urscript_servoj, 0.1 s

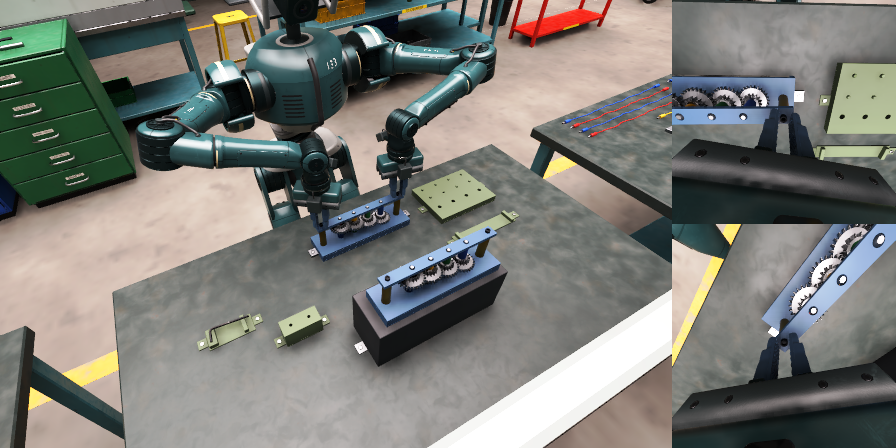R joints 106 37 -111 116 -83 75 -66, 389 -126 107, -1 -1 -100, 61 79 -1, 16. L joints 98 36 -102 115 -87 82 66, 390 111 108, 0 2 -100, 22 97 2, 16. Torso joints 414. Base. Camera 1007 -358 779, -64 28 -72, 46 89 -6
servoj([1.8420, 0.6485, -1.9293, 2.0269, -1.4487, 1.3140, -1.1587]) # right
rq_move(218) # right
servoj([1.7143, 0.6206, -1.7791, 2.0086, -1.5238, 1.4262, 1.1478]) # left
rq_move(219) # left
set_torso([0.414])
set_base([0.000, 0.000, 0.0000])

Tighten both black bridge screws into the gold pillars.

servoj([1.8345, 0.6480, -1.9198, 2.0295, -1.4581, 1.3234, -1.6571]) # right
servoj([1.7150, 0.6214, -1.7801, 2.0090, -1.5231, 1.4253, 1.6532]) # left
set_base([0.000, 0.000, -0.0002])
